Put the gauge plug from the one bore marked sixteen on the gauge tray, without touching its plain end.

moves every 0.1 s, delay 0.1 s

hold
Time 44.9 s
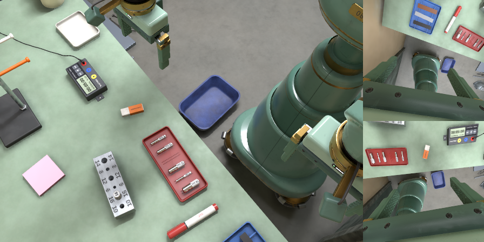C564 R482648366501600499431501572110e499593437 L554633289501600500431501573110e625589285

R500499500 L500499500
hold
Re499502501 Le500501499
Re498504501 L501499501e500502498
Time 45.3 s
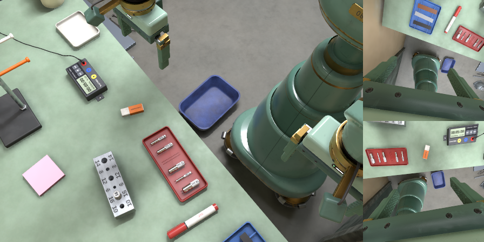C564 R482648366501600499431501572110e499593437 L554633289501600500431501573110e625589285

Re498504501 Le500503497
Re497504501 Le499503497
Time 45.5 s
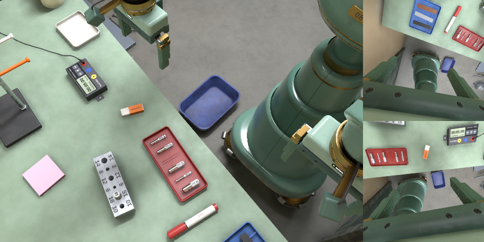C564 R482648366501600499431501572110e499594437 L554633289501600500431501573110e625589285

R501499500e497505501 Le499503497
R501498500e497506500 Le499504496
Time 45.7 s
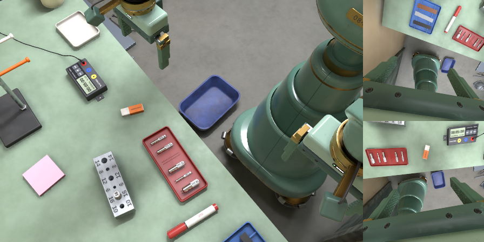C564 R482648366501600499431501572110e498595437 L554633289501600500431501573110e625590284

Re496507500 Le499504496
Re496507500 Le498505496
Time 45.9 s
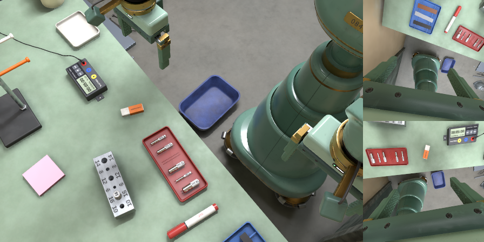C564 R482647366501600499431501572110e498596437 L554633289501600500431501573110e625591283

Re495508500 Le498505496
Re495508500 L500498500e498505495
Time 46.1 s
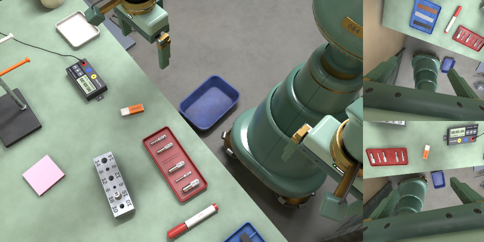C564 R482647366501600499431501572110e497598437 L554633289501600500431501573110e625592282

Re495509500 Le498505495
Re495509500 Le498504495
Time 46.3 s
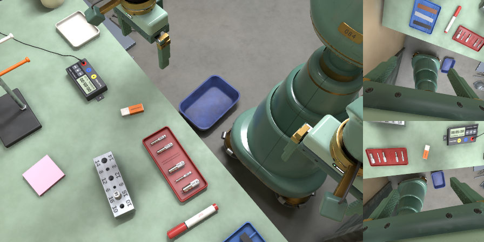C564 R482647366501600499431501572110e496600438 L554633289500600500431501573110e624593281

Re495508500 Le498505495
Re495508499 Le498505495
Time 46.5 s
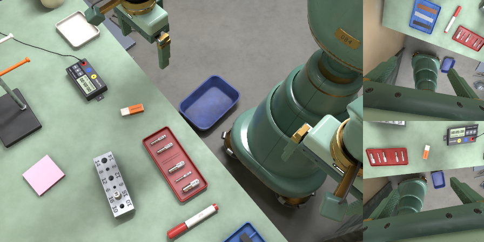C564 R482647366501600499431501572110e494602438 L554633289500600500431501573110e624594280

Re495509499 Le498504495
Re495509499 L501500499e498504495
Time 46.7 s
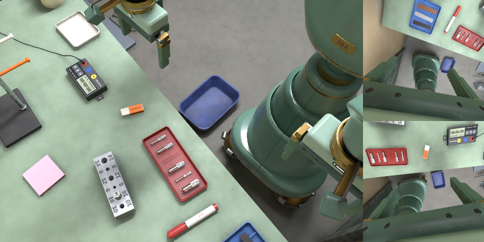C564 R482647367500600499431501572110e493604438 L554632290500600500431501573110e623596279

Re495508499 Le498505496
R501499497500500500500e495507499 Le498504496
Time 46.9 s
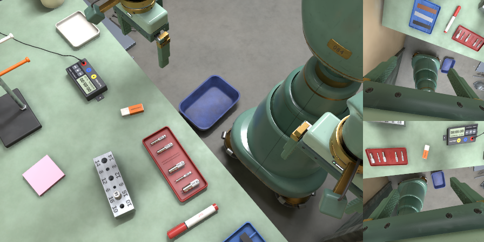C564 R482647367501600499431501572110e492606437 L554632290500600499431501573110e623597278

Re495507499 Le498503496
Re495508499 L502501497e498504496
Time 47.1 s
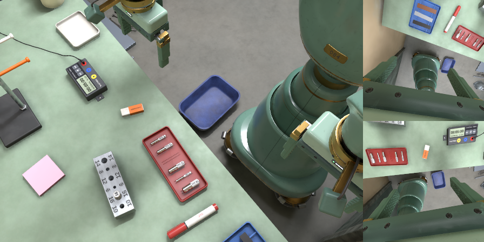C564 R482647367500600499431501572110e491608437 L554632290500600499431501573110e622598277

Re495508498 Le498505496
Re495508498 Le498504497
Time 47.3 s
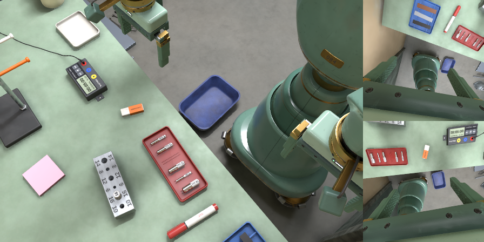C564 R482647368500600499431501572110e490609437 L554632291501600499431501573110e622599276

Re495507498 Le498503497
Re495507498 Le498504497
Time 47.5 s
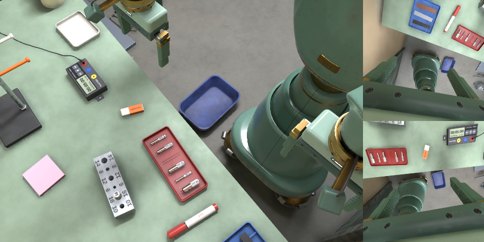C564 R481647368500600499431501572110e489611437 L554632291500600499431501573110e621600276

Re495507498 Le498505497
Re495507498 Le498504498
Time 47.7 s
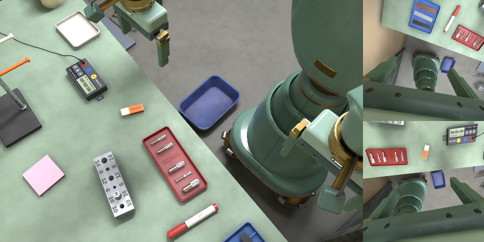C564 R481647368500600499431501572110e488613436 L554632291500600499431501573110e621601275

R502500495e496507498 Le498504498
Re497505498 Le499503499
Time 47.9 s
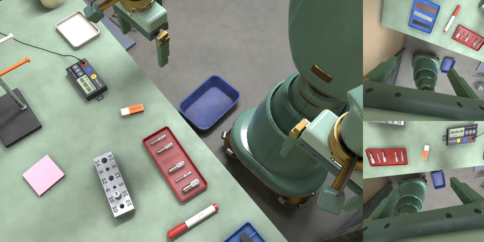C564 R481647368500600499431501572110e487615436 L554632291500600499431501573110e620602274

Re498504499 L503502495e499502499
Re498504499 Le499502499
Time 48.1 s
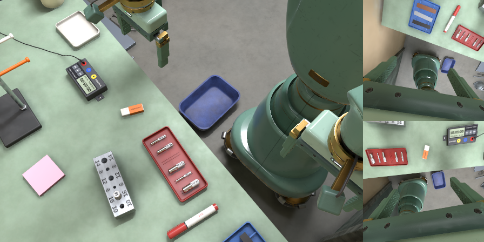C564 R481648368500600499431501572110e486616435 L554632291500600499431501573110e620603274

Re498504499 Le499503499
R502500496e498503499 Le499502499
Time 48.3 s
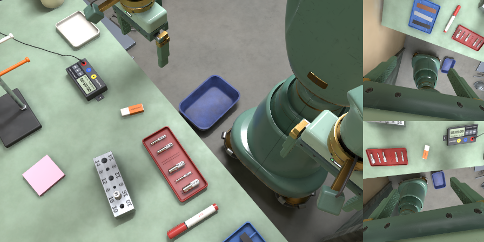C564 R481647367501600499431501572110e485617435 L554632291501600499431501573110e620603274

Re499501500
Re499502499 Le500501500
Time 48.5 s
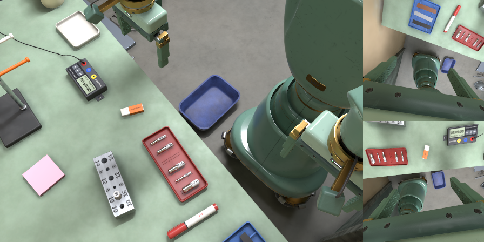C564 R481648367500600499431501572110e485617435 L554633291501600499431501573110e620604274

L503501496
hold
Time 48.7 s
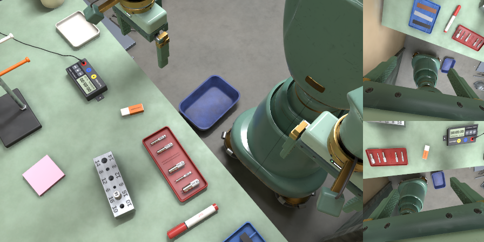C564 R481648367501600499431501572110e485617435 L554633290501600499431501573110e619604274

hold
hold
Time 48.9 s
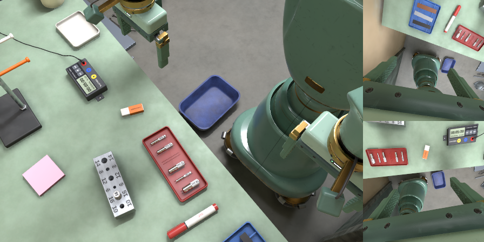C564 R481648367501600499431501572110e485618435 L554633290501600499431501573110e619604274

L491501501e490495505
L479501506e481489512
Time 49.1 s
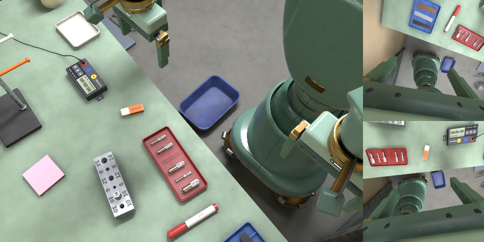C564 R481648367501600499431501572110e485618435 L553633290501600500431501572110e619604274

L474500511e479487514
L476499512e480494512
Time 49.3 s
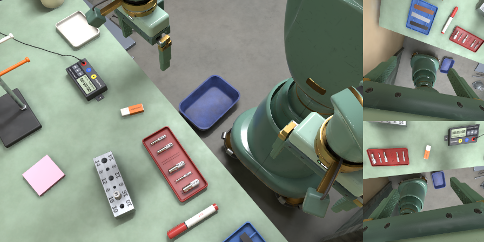C564 R482647366500600500431500572110e485618434 L548633291501600500431500572110e616601276

R501500501 L487499507
hold
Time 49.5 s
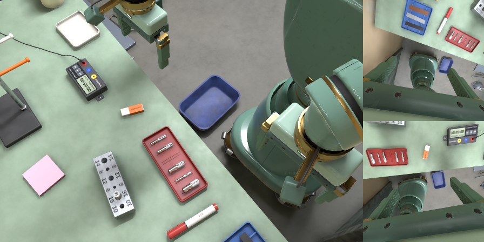C564 R481648367500600499431501572110e485618435 L544633294501600500431501572110e611600279

R502499499 L501500499
R500500501
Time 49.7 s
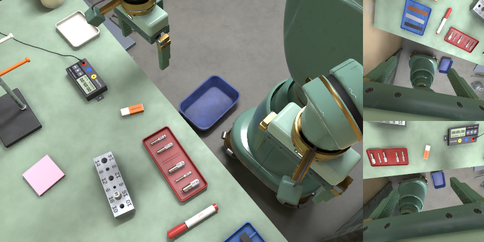C564 R482648366500600500431501572110e485618435 L543633294501600500431501572110e610600280

hold
R500500500
